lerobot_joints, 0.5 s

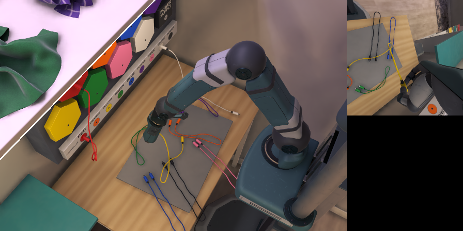R joints -16 28 122 7 -95, 530 96 311, 50 -48 -72, -5 81 -58, 2, tips 18 34 107, 19 57 108, 6 45 63. Torso joints 836. Base. Camera 95 681 1493, 27 -48 -83, -86 -51 1
{"j1.pos": -15.7, "j2.pos": 28.0, "j3.pos": 122.2, "j4.pos": 7.2, "j5.pos": -94.8, "grip.pos": 2, "thumb_x.pos": 17.6, "thumb_y.pos": 34.0, "thumb_z.pos": 107.2, "index_x.pos": 18.5, "index_y.pos": 57.1, "index_z.pos": 107.8, "middle_x.pos": 6.3, "middle_y.pos": 45.1, "middle_z.pos": 63.1, "t1.pos": 836.2, "forward.pos": 0.0, "left.pos": 0.0, "turn_left.pos": 0.0}

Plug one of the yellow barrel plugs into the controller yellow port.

{"j1.pos": -12.7, "j2.pos": 43.0, "j3.pos": 93.8, "j4.pos": 21.3, "j5.pos": -95.8, "grip.pos": 0, "thumb_x.pos": 19.9, "thumb_y.pos": 54.9, "thumb_z.pos": 94.0, "index_x.pos": 22.7, "index_y.pos": 39.2, "index_z.pos": 94.7, "middle_x.pos": 6.3, "middle_y.pos": 45.2, "middle_z.pos": 63.1, "t1.pos": 836.2, "forward.pos": 0.1, "left.pos": 0.0, "turn_left.pos": 0.0}
